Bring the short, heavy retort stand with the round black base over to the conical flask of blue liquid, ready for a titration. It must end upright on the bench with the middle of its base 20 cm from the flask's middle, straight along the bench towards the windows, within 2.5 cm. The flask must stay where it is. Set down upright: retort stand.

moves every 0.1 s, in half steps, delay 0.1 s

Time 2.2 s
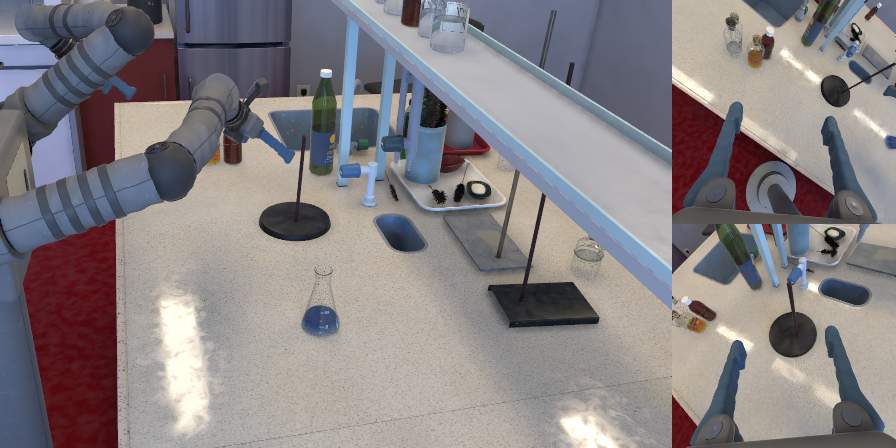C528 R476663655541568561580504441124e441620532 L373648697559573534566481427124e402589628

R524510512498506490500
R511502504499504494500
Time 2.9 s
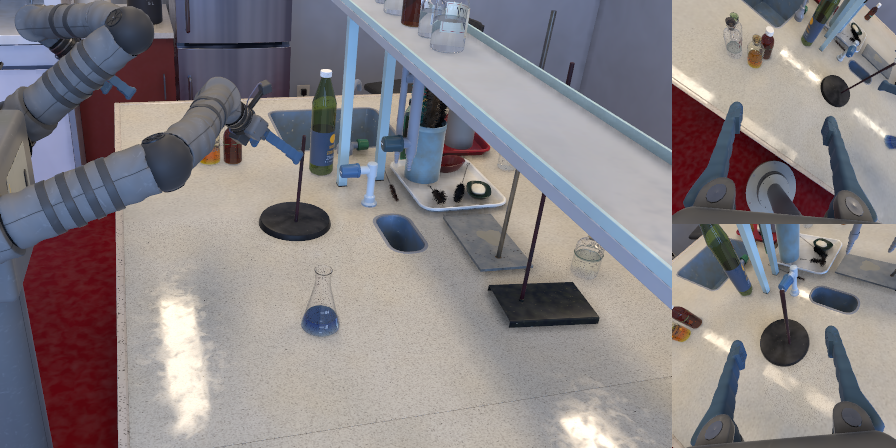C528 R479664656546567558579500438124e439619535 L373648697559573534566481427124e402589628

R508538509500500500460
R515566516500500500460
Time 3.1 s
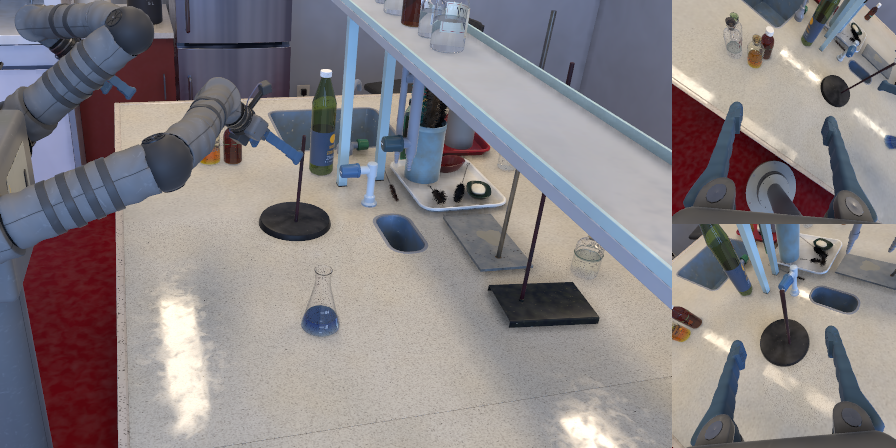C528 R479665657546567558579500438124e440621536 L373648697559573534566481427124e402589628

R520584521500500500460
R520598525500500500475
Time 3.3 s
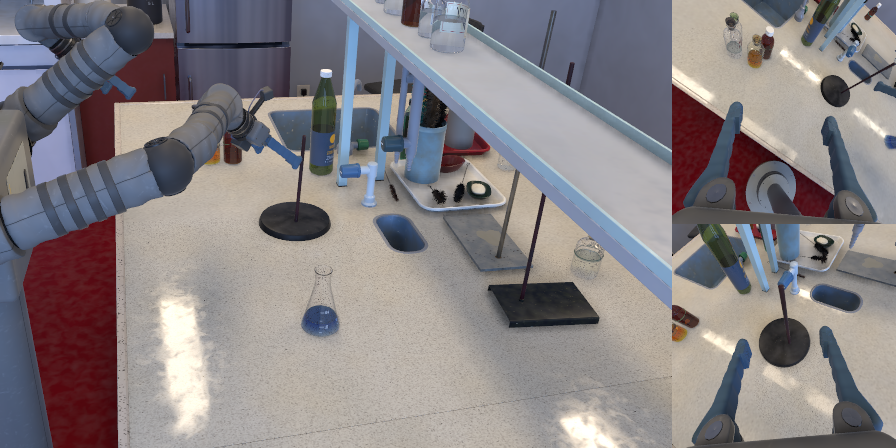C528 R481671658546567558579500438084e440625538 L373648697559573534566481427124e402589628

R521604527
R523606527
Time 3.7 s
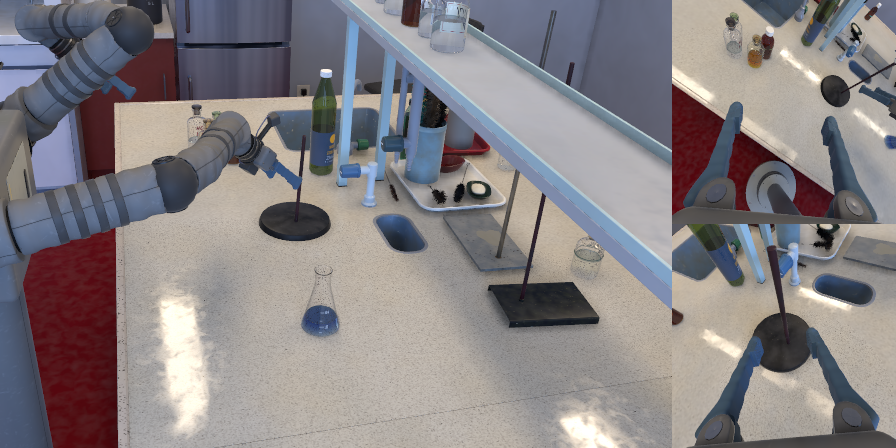C528 R484689663546567558579500438065e440638544 L373648697559573534566481427124e402589628

R523598531
R525582528
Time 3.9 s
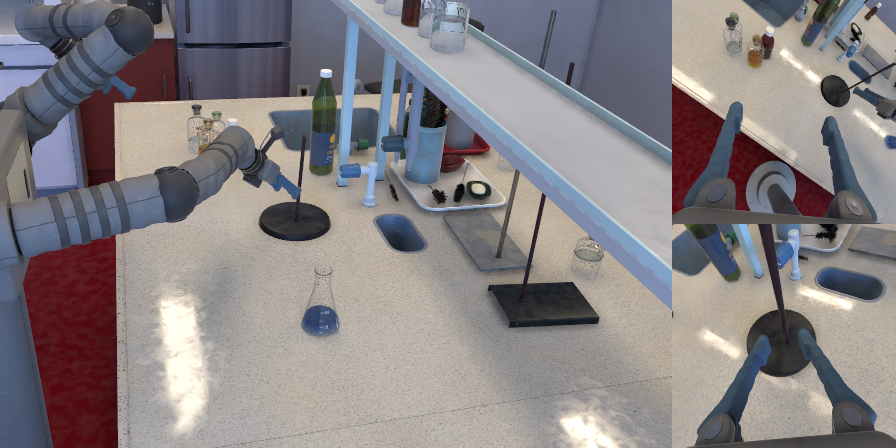C528 R487699665546567559579500438045e438645548 L373648697559573534566481427124e402589628

R523566529
R523548527
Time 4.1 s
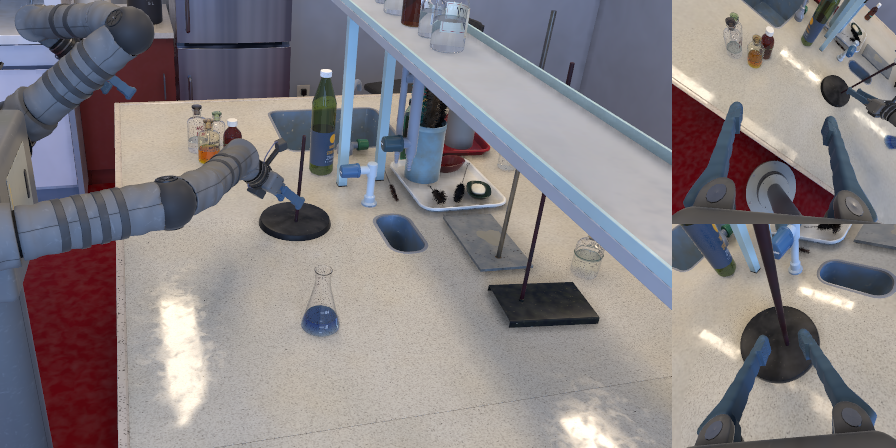C528 R489706668545567559579501438045e436650551 L373648697559573534566481427124e402589628

R518536525
R513522516
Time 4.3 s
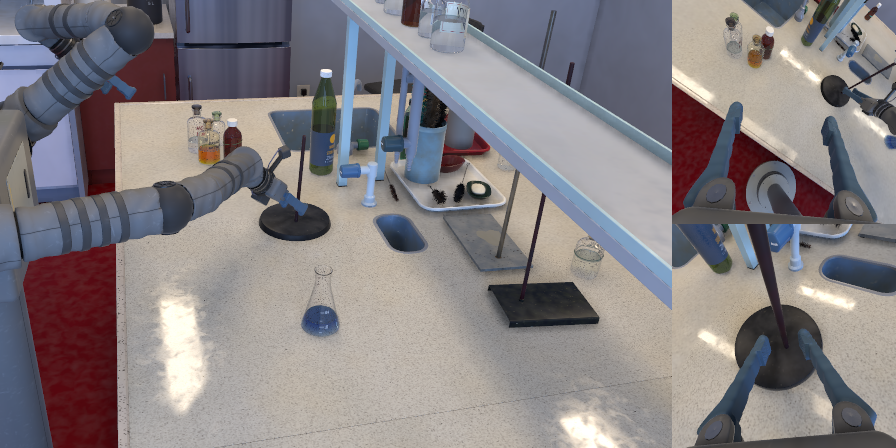C528 R491710670545567559579501438045e433653555 L373648697559573534566481427124e402589628

hold
hold
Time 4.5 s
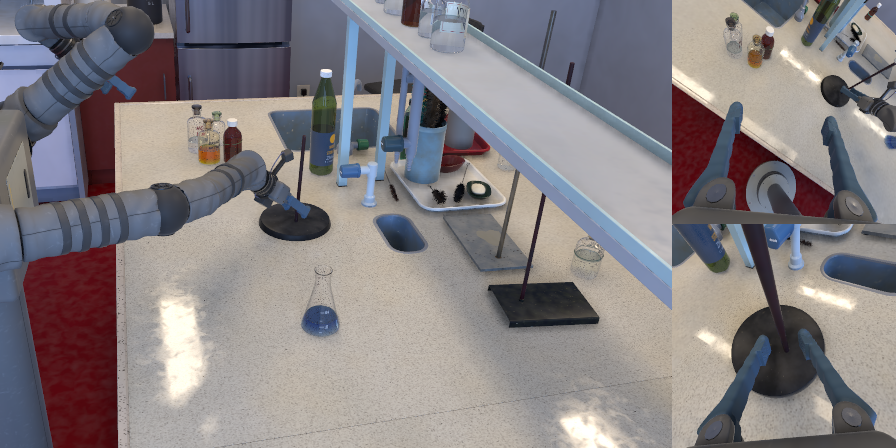C528 R491712672545567559579501438045e432655557 L373648697559573534566481427124e402589628

R500500500500500500460
R500500500500500500460
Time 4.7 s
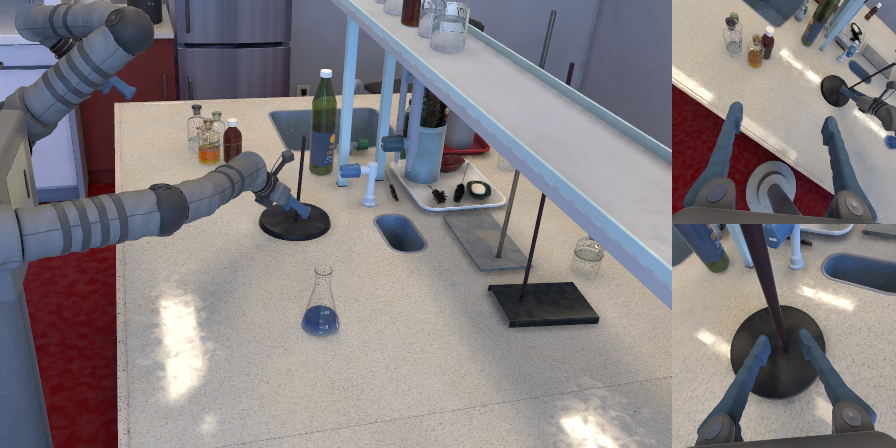C528 R492712672546567559579500438045e432655557 L373648697559573534566481427124e402589628

R500500500500500500460
hold
R500500500500500500460
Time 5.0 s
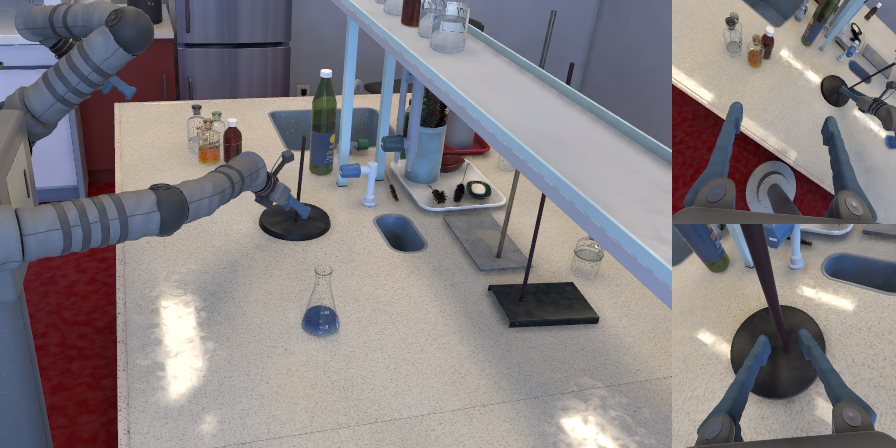C528 R492712672546567559579500438032e432655557 L373648697559573534566481427124e402589628

R500500500500500500481
hold
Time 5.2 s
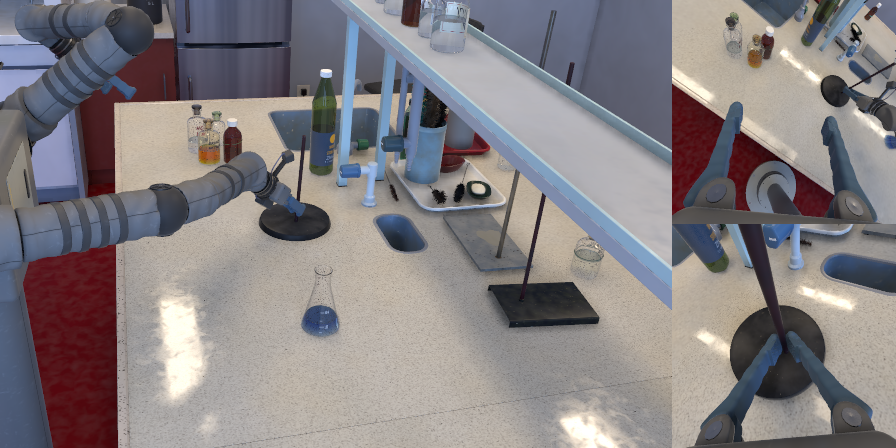C528 R492712672546567559579500438008e432655557 L373648697559573534566481427124e402589628

hold
hold
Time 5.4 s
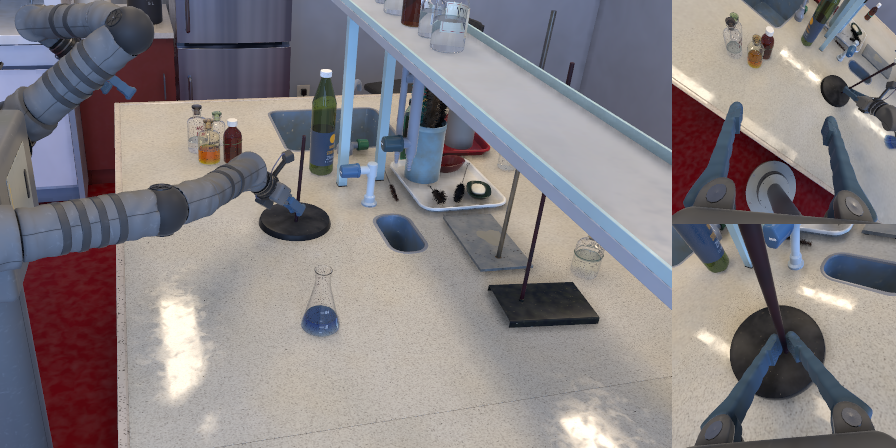C528 R492712672546567559579500438008e432655557 L373648697559573534566481427124e402589628

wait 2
R502498500
R505498495
R515498483
R527498469
R548498445498504498500
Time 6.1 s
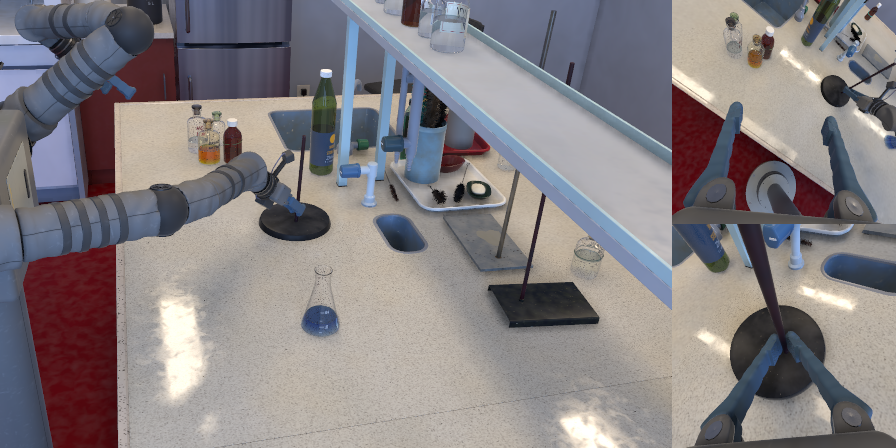C528 R492712672545567559579501439008e433655556 L373648698559573534566480427124e402589628

R568498424498510498500
R587498404498514498500
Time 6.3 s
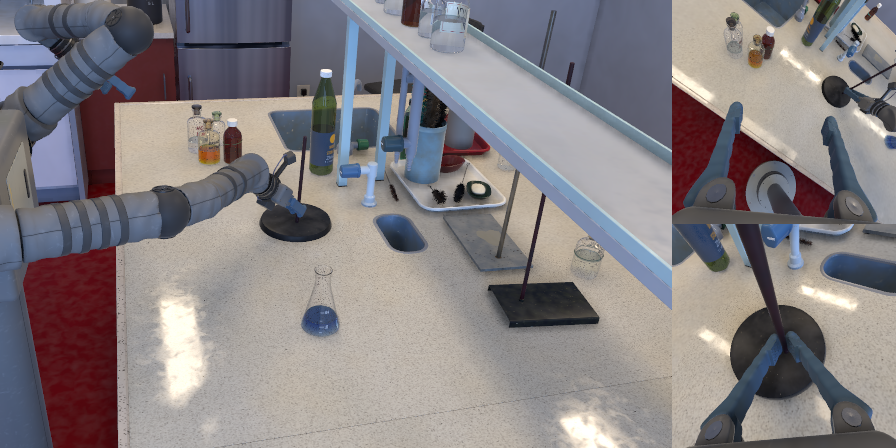C528 R495713668546567558579500438008e435654552 L373648697559573534566480427124e402589628

R592496397502514500500 L500500500
R599494390500518500500
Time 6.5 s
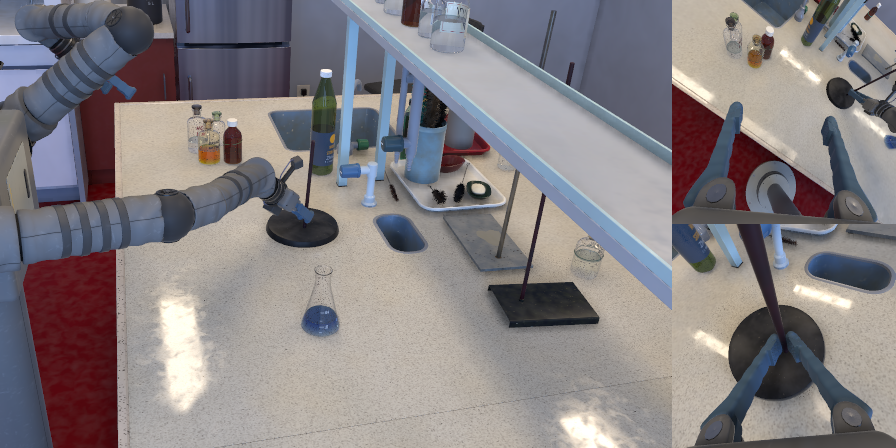C528 R501713660547567557577500436008e438654546 L373648697559573534566480427124e402589628

R599492388502520500500
R599490388500522500500
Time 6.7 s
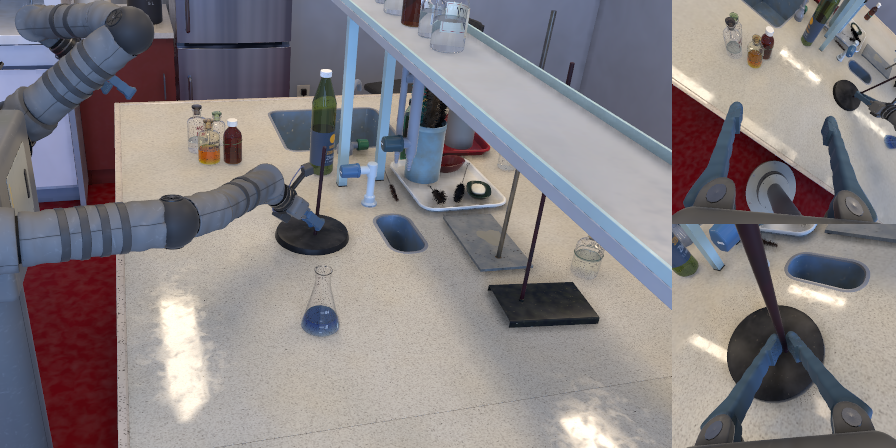C528 R509713652550568554573501432008e441654541 L373648698559573534566480427124e402589628

R599490388500524498500 L500498498
R599488388500526498500
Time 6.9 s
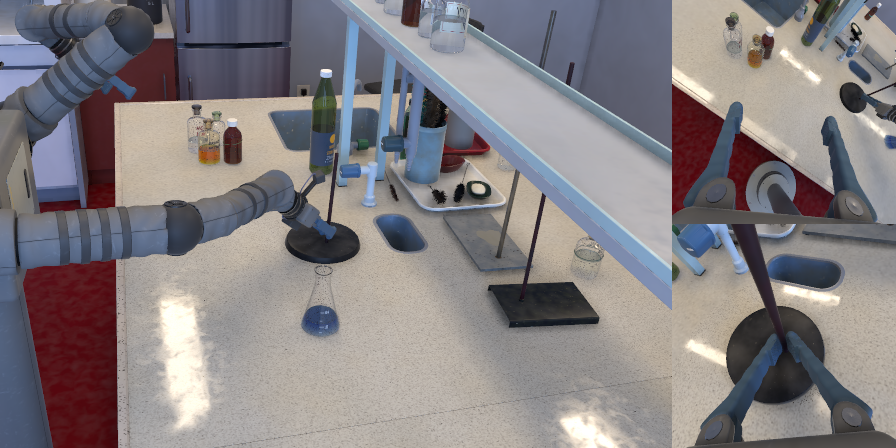C528 R517714643552568552569502428008e444654535 L373648698559573534566480427124e402589628

R599488388500528498500
R597486388500528500500 L500500498
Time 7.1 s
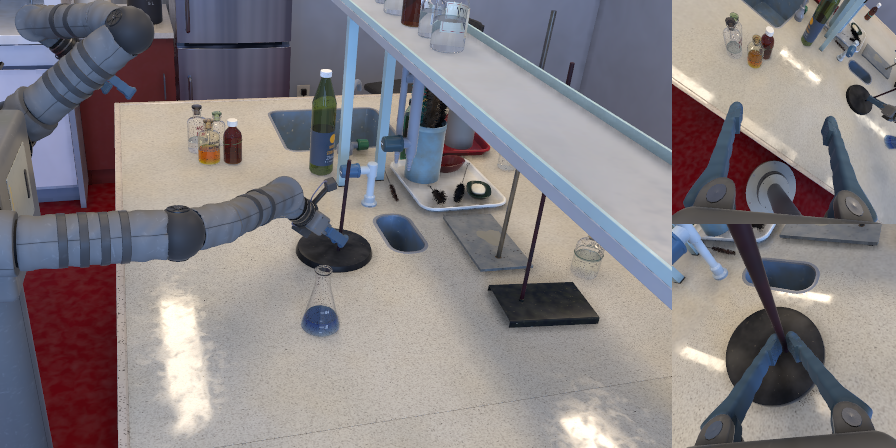C528 R524714634556568547564501423008e445654532 L373648698559573534566480427124e402589628

R597486388500530498500
R597486388500530498500
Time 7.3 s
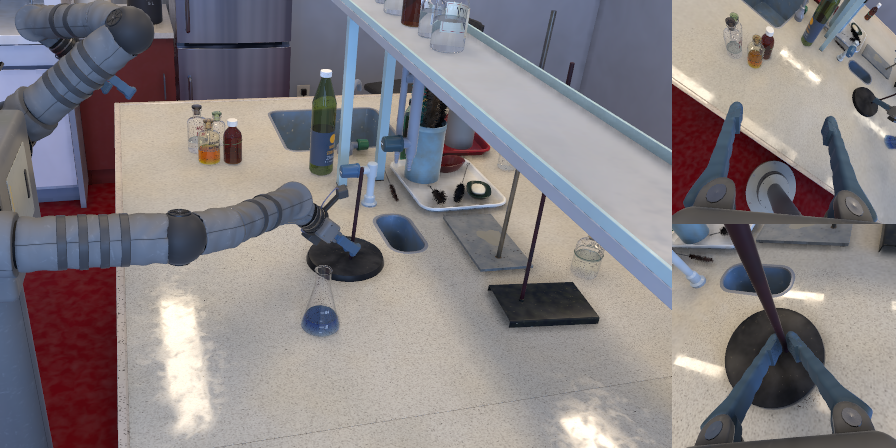C528 R532714625559568542557501418008e446654530 L373648697559573534566480427124e402589628

R595486389502532498500
R594486385500534498500
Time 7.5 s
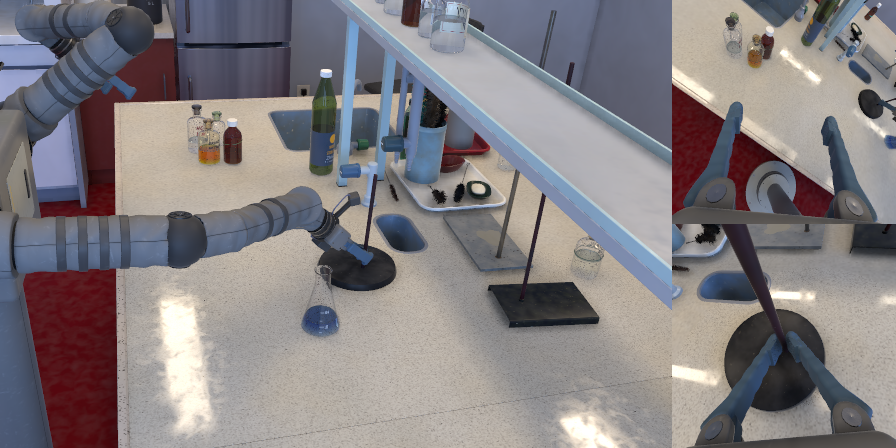C528 R540714616562568538551501414008e446655528 L373648697559573534566480427124e402589628

R590486383500536498500
R583484381500534498500
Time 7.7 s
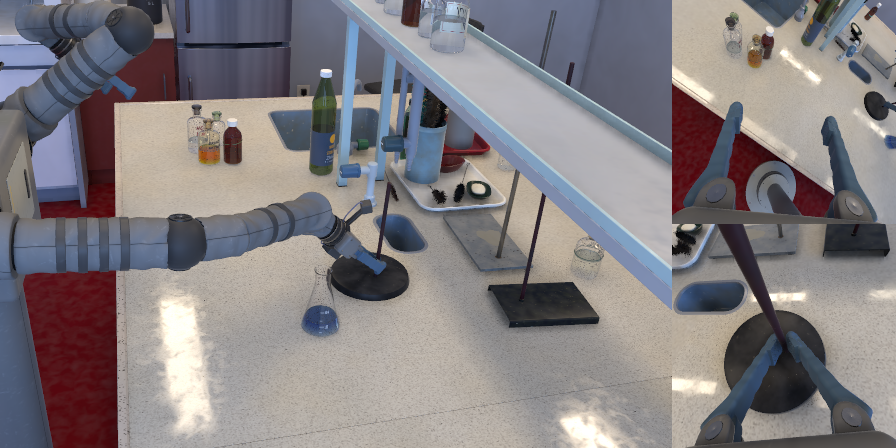C528 R547714607566569531541501409008e446655528 L373648697559573534566480427124e402589628

R574484376502536500500
R564484372502536500500
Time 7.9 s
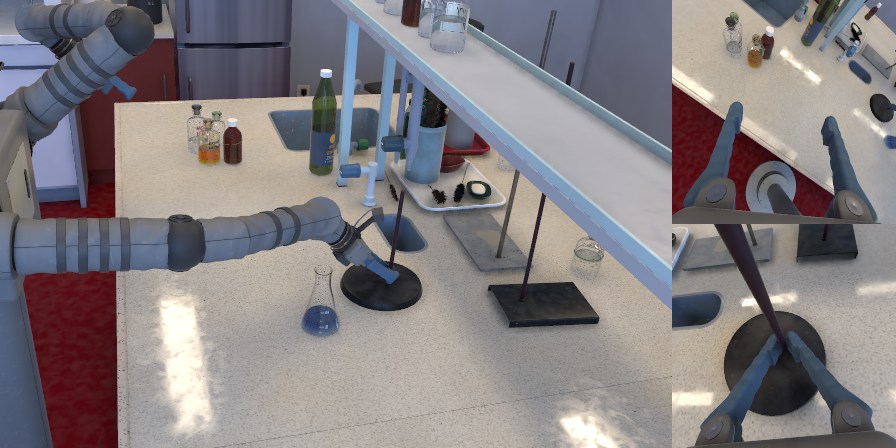C528 R554714597568569524532501405008e446656528 L373648697559573534566481427124e402589628

R551484370500538500500
R536484366498540498500
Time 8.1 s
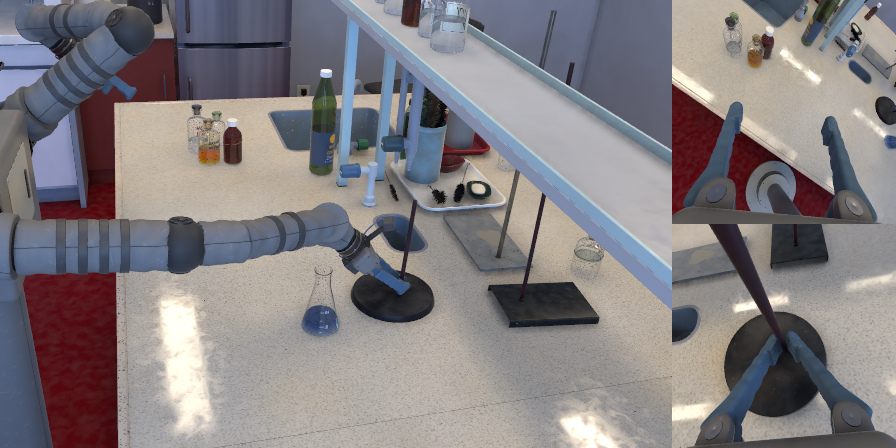C528 R559714586570569517522502402008e447655526 L373648697559573534566481427124e402589628

R524484364500540498500
R507484363500540498500e519462418
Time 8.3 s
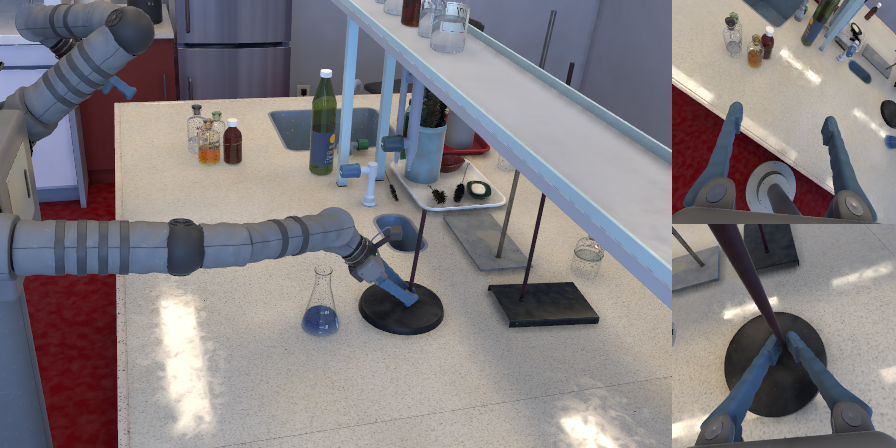C528 R562714575572569508510501401008e448654520 L373648697559573534566480427124e402589628

R491486362500540502500
R472486371500540502500
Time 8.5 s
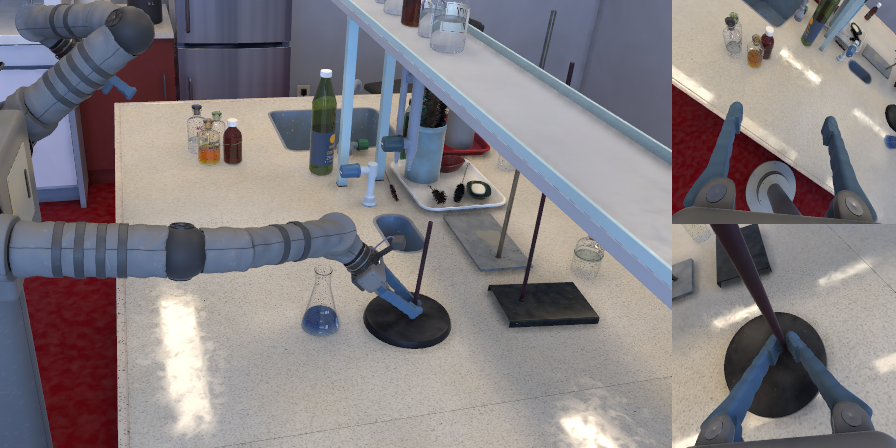C528 R563714563572569499498501400008e449651513 L373648697559573534566481427124e402589628

R457486375500542500500
R440486384500544500500
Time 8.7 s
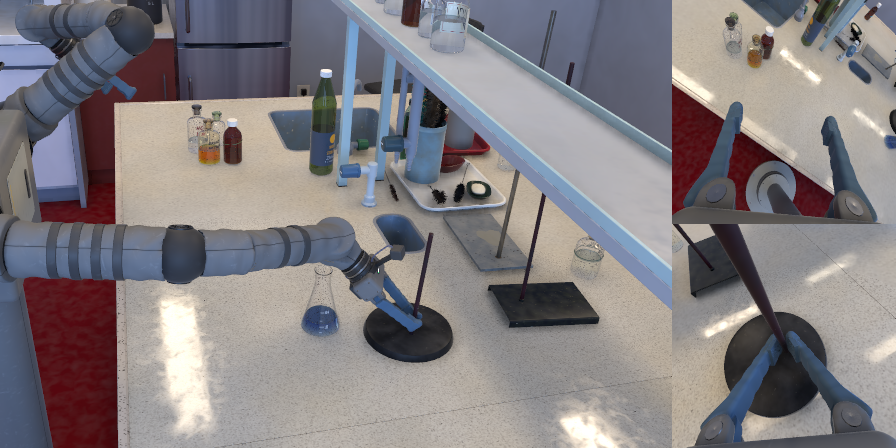C528 R560714552571570490486501401008e450647506 L373648697559573534566480427124e402589628

R425486393500544500500
R412486401500544502500
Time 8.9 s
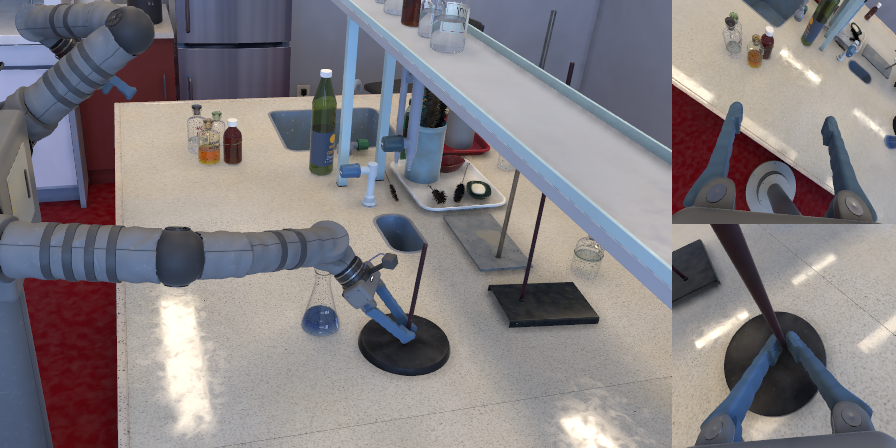C528 R555714542569569481473501404008e450644498 L373648697559573534566480427124e402589628

R403486407500546502500
R398486414500546500500
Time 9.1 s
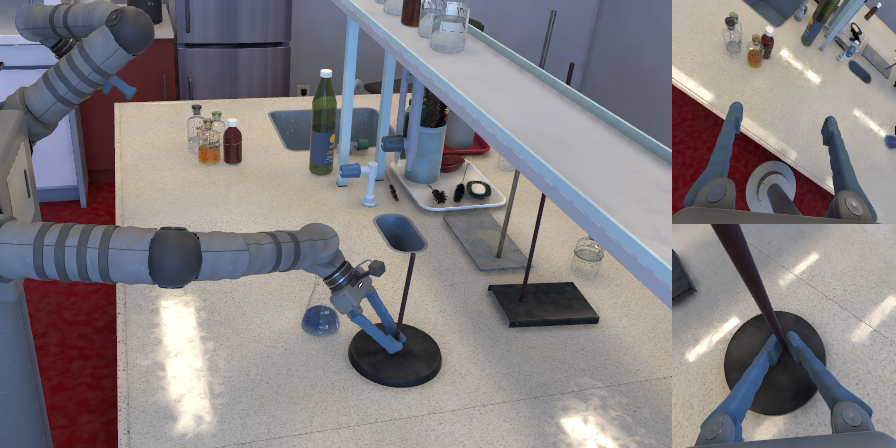C528 R547714533566570472461501408008e449640493 L373648697559573534566480427124e402589628

R397488420500546500500
R403488429500542500500
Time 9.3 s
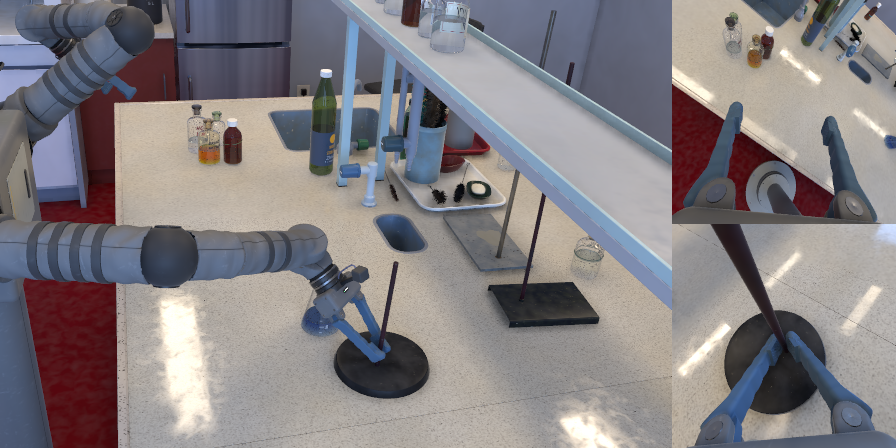C528 R538714526561570463448501415008e449636489 L373648697559573534566481427124e402589628

R414488437500538502500e489462473
R431488451500530502500
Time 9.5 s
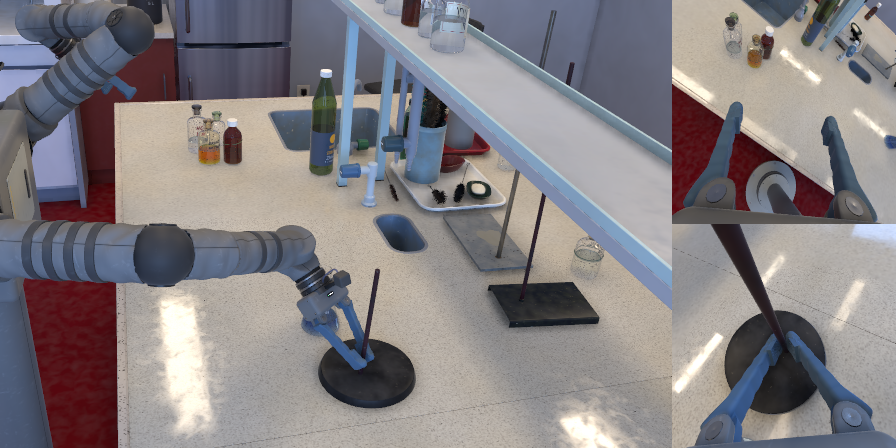C528 R530714520556570456438501421008e448634486 L373648697559573534566481427124e402589628

R447488464500524502500
R466488479
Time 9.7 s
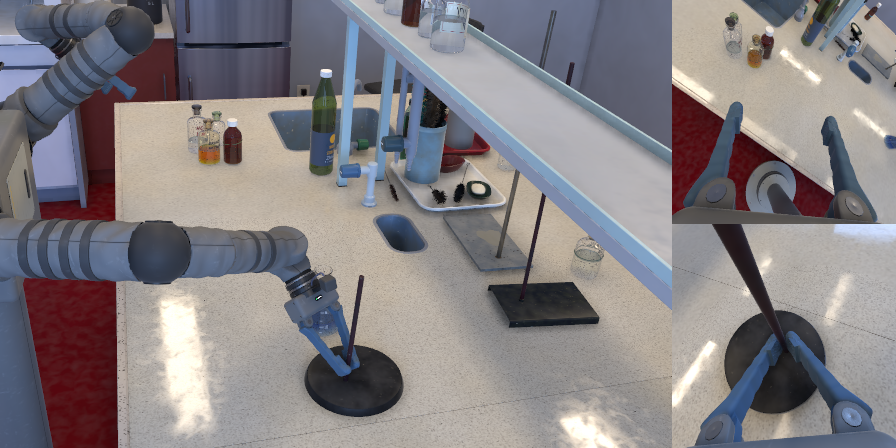C528 R524714515552571452431500427008e447632484 L373648697559573534566481427124e402589628

R482488489500508500500
hold
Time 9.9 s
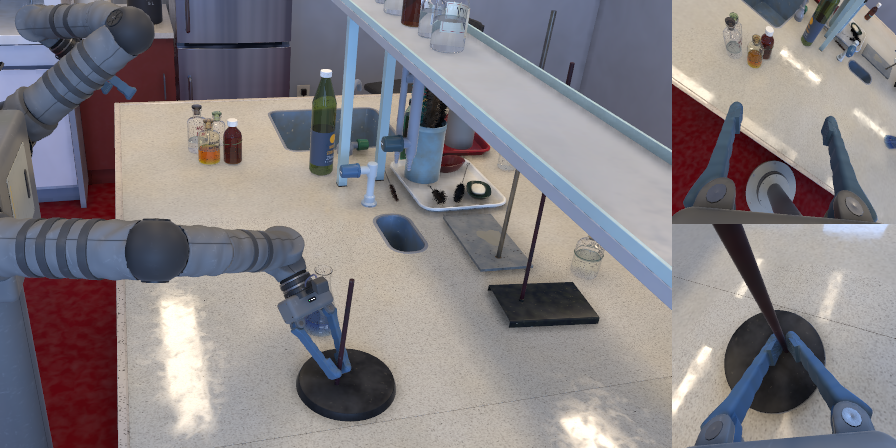C528 R522714513549571450428500430008e447631483 L373648697559573534566481427124e402589628

hold
hold
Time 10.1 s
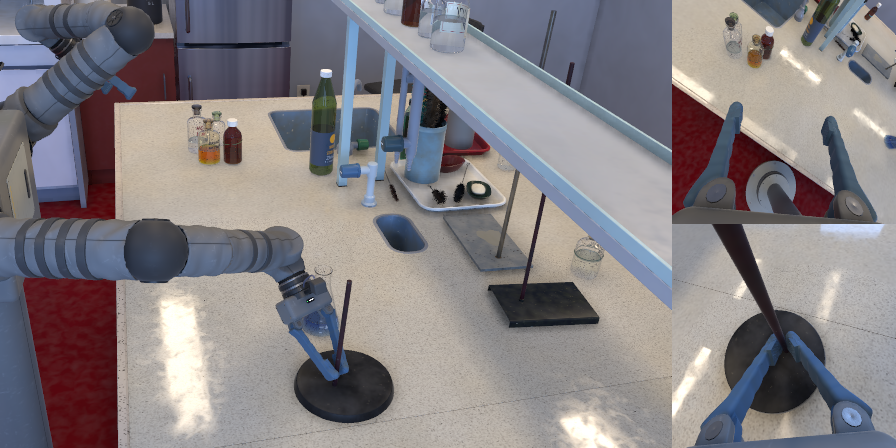C528 R521714513549571449428500431008e447631483 L373648697559573534566481427124e402589628

R496490503498500498532
hold
hold
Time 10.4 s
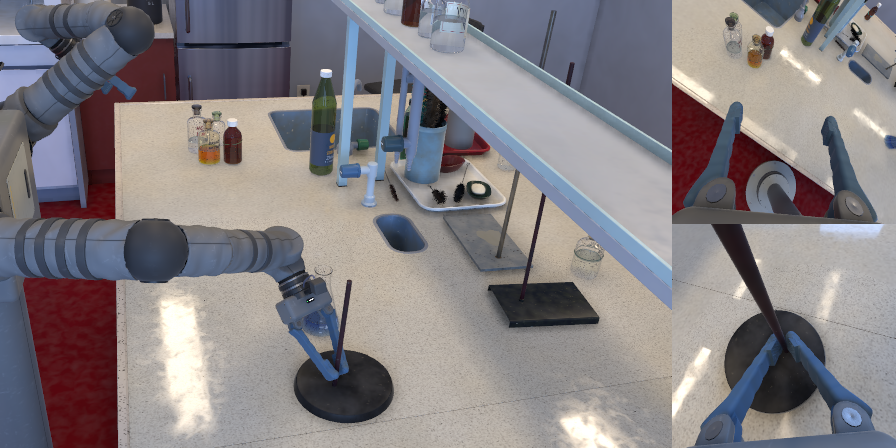C528 R521714513549571449428500431008e447631484 L373648697559573534566481427124e402589628

R496492503500500500500
hold
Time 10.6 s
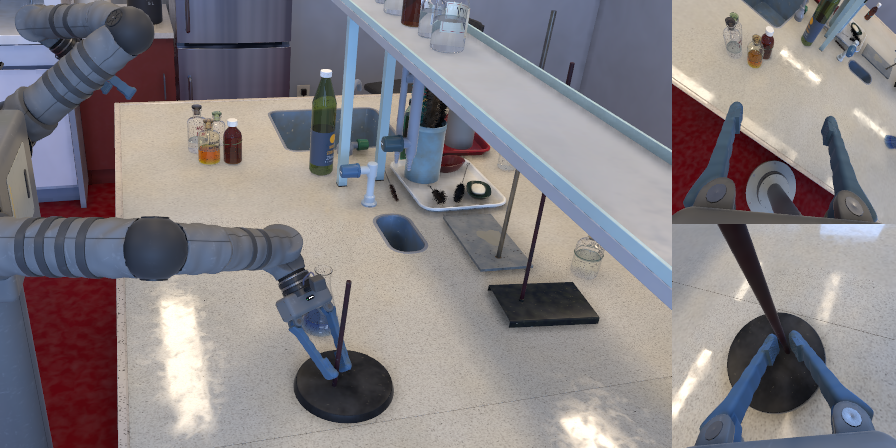C528 R521711513550570449428501431040e447630484 L373648697559573534566480427124e402589628

hold
R496502503500500500540
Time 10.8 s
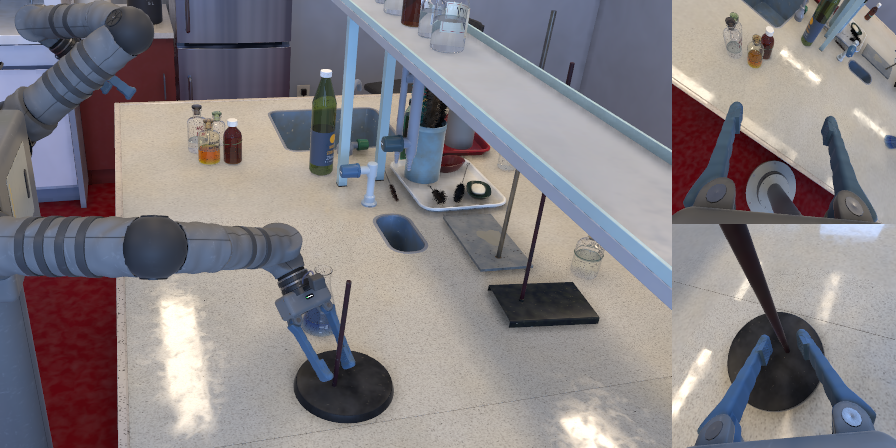C528 R521712513549570449428500431040e447630484 L373648697559573534566481427124e402589628

R491490510500500500540
R483476519500500500540
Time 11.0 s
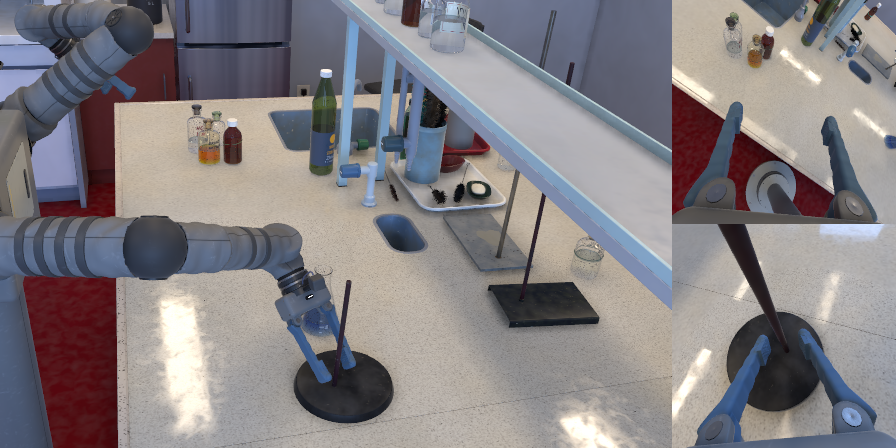C528 R521712513549570449428500431069e447630484 L373648697559573534566481427124e402589628

R467454534500500500540
R455438544500500502540
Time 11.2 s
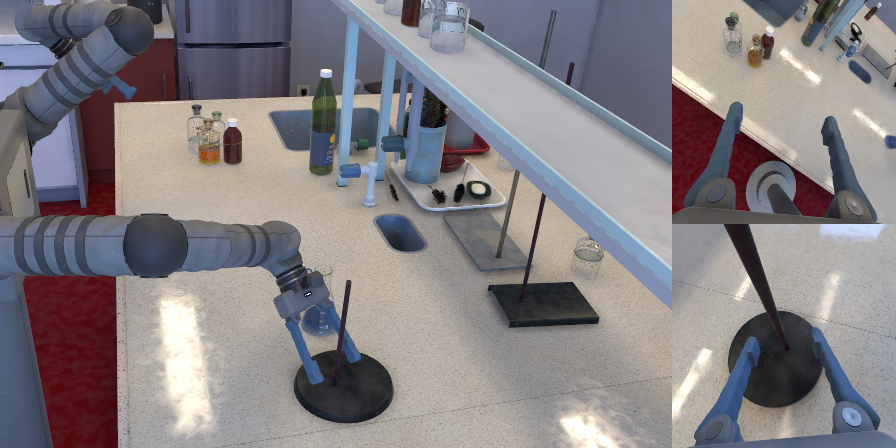C528 R519710515549570449428500431080e446628485 L373648697559573534566481427124e402589628

R448426553500500502540
R445422558500500502540
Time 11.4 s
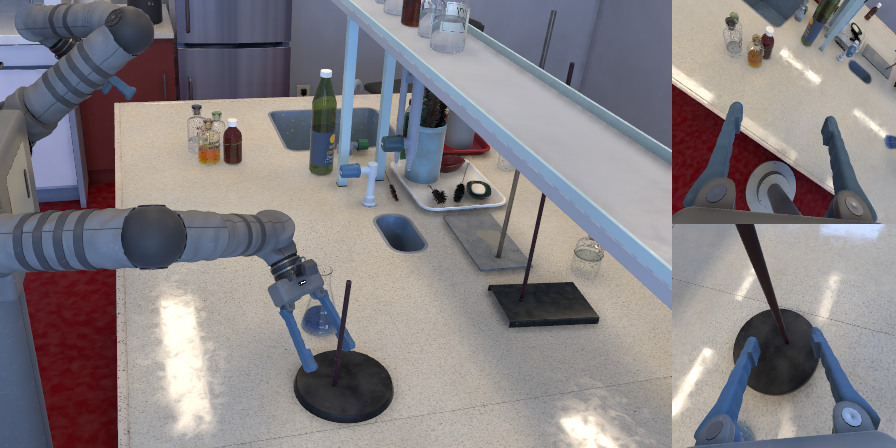C528 R515704519549571449428500431082e446623486 L373648697559573534566481427124e402589628

R447422558500500500533
R448426553
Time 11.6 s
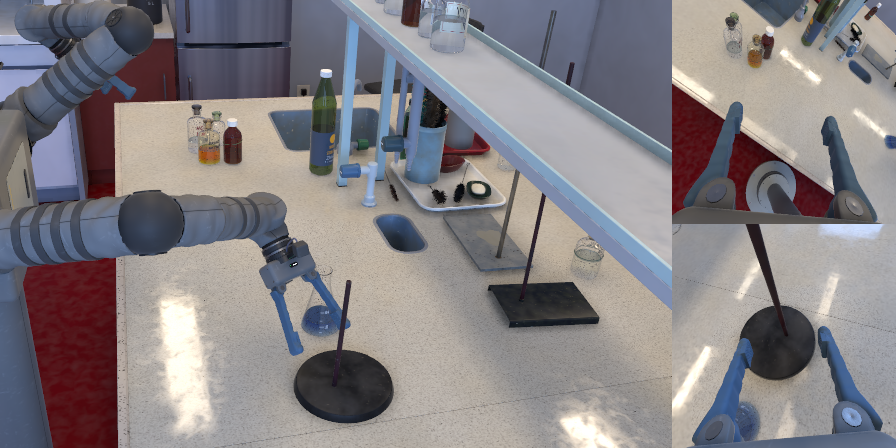C528 R510697524549571449428500430120e444618488 L373648697559573534566481427124e402589628

R459438543
R469456532
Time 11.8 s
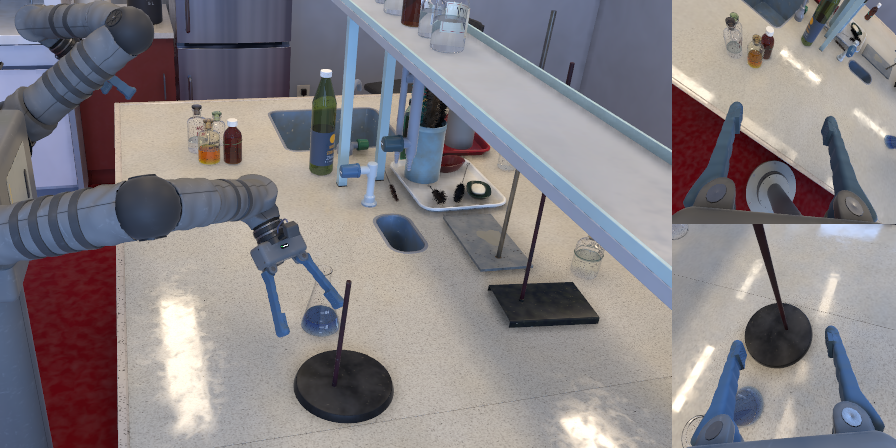C528 R506690529550571449428501430124e443613491 L373648697559573534566481427124e402589628

R483476519
hold
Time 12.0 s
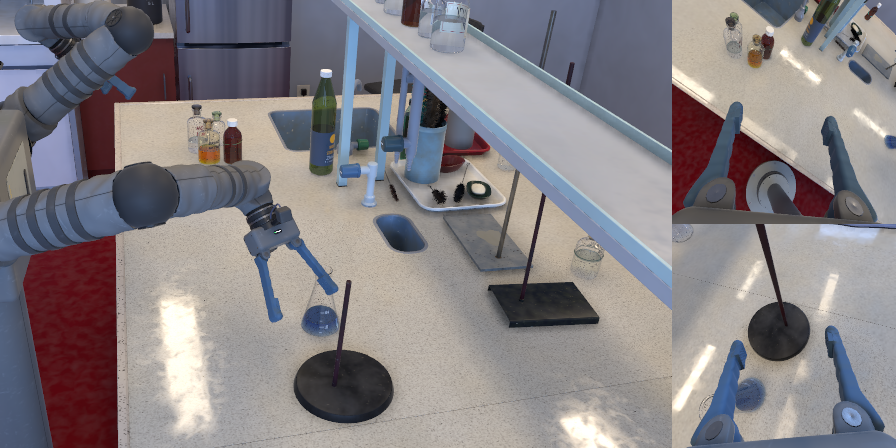C528 R503687532549571449428500430124e442611492 L373648697559573534566481427124e402589628

hold
R500500500
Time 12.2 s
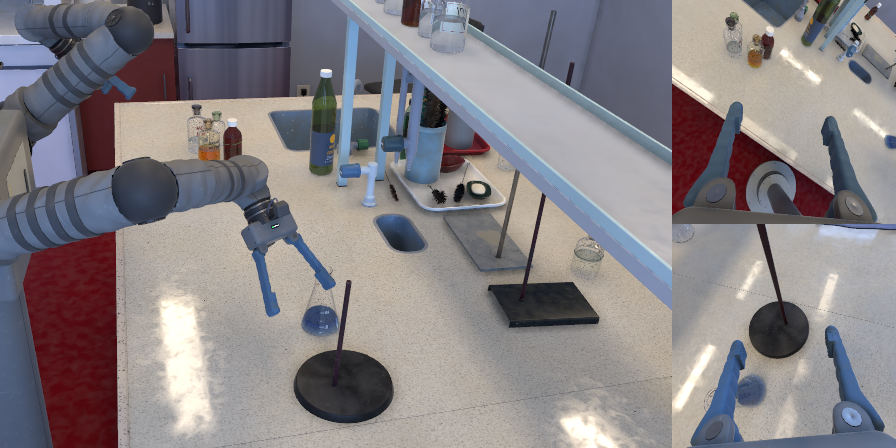C528 R503686532549571449428500431124e442611492 L373648697559573534566481427124e402589628

hold
hold
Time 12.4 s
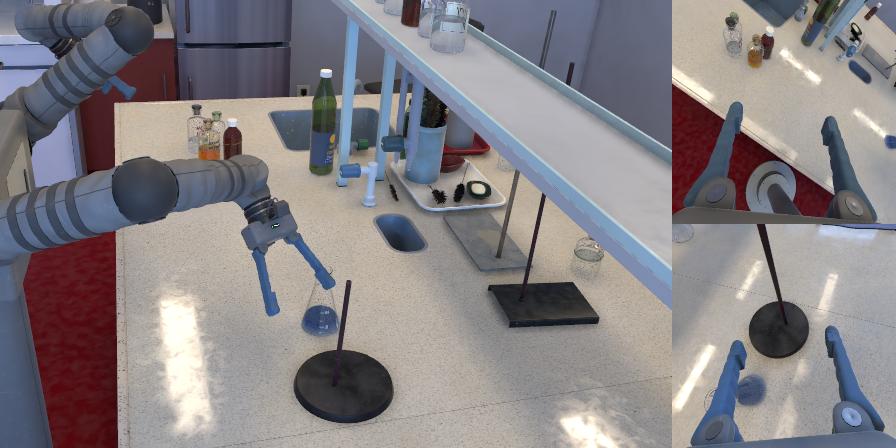C528 R503686532549571449428500431124e442611492 L373648697559573534566481427124e402589628

hold
hold
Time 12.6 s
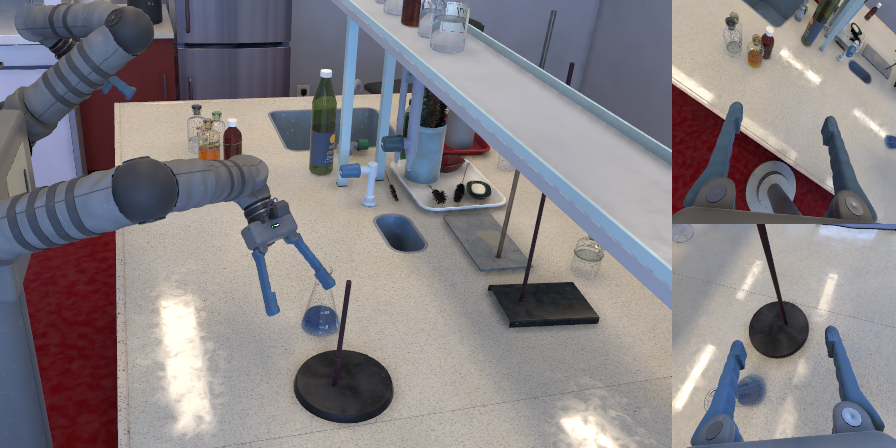C528 R503686532549571449428500431124e442611492 L373648697559573534566481427124e402589628

hold
hold
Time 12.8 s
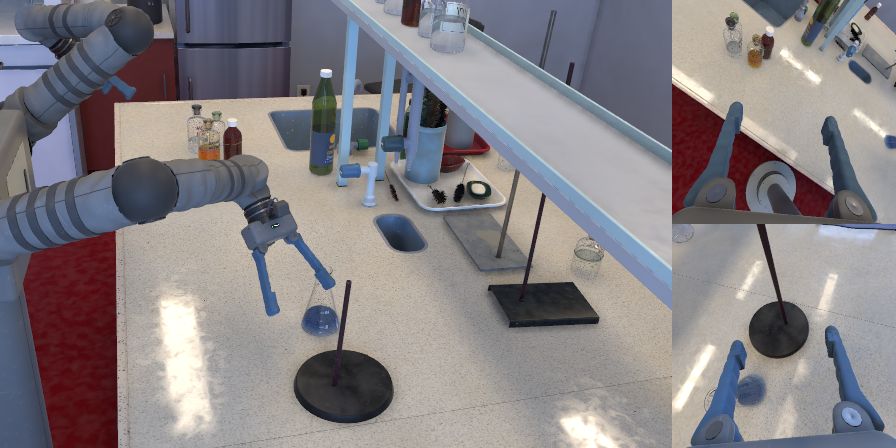C528 R503686532549571449428500431124e442611492 L373648697559573534566481427124e402589628

hold
hold
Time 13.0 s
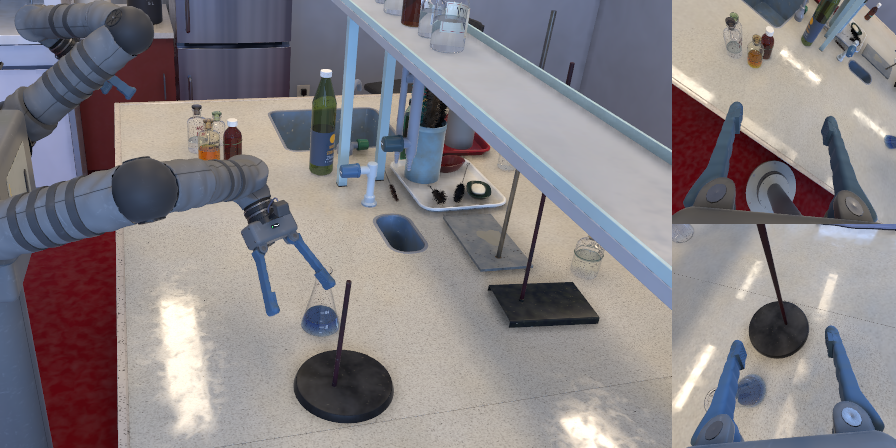C528 R503686532549571449428500431124e442611492 L373648697559573534566481427124e402589628

done
